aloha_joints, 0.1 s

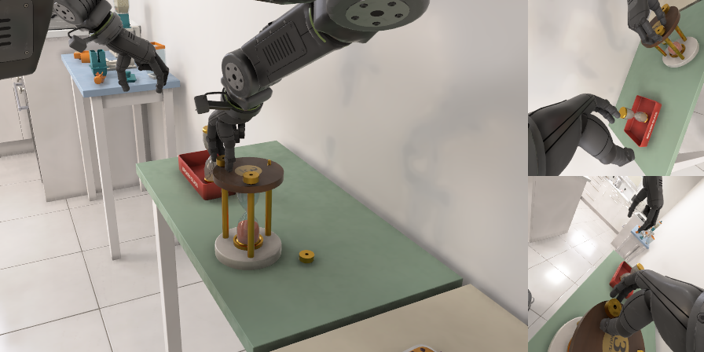R joints 84 40 -120 113 58 -26 20, 418 -54 173, 0 -1 -100, 35 94 -1, 35, tips 13 15 105, 20 63 105, 5 63 105, -8 34 51, -18 34 47. L joints 67 69 -93 133 30 -55 36, 438 208 244, 20 24 -95, -77 64 0, 50, tips 13 -7 105, 20 -71 106, 5 -70 105, -8 -34 56, -18 -32 50. Torso joints 931. Base. Camera -128 -685 533, 65 63 -42, 70 -71 1
[1.174, 1.204, -1.623, 2.325, 0.519, -0.964, 0.632, 0.63, 0.013, -0.007, 0.105, 0.020, -0.071, 0.106, 0.005, -0.070, 0.105, -0.008, -0.034, 0.056, -0.018, -0.032, 0.050, 1.467, 0.697, -2.096, 1.966, 1.005, -0.447, 0.344, 0.43, 0.013, 0.015, 0.105, 0.020, 0.063, 0.105, 0.005, 0.063, 0.105, -0.008, 0.034, 0.051, -0.018, 0.034, 0.047, 0.931, 0.000, 0.000, 0.000]

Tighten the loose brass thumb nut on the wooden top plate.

[1.177, 1.206, -1.622, 2.329, 0.523, -0.967, 0.630, 0.63, 0.013, -0.008, 0.105, 0.020, -0.070, 0.105, 0.005, -0.070, 0.105, -0.008, -0.034, 0.056, -0.018, -0.032, 0.050, 1.532, 0.649, -2.148, 1.858, 1.683, -0.402, -0.506, 0.45, 0.013, 0.015, 0.104, 0.020, 0.063, 0.105, 0.005, 0.063, 0.105, -0.008, 0.034, 0.053, -0.018, 0.034, 0.048, 0.930, 0.000, 0.000, 0.000]
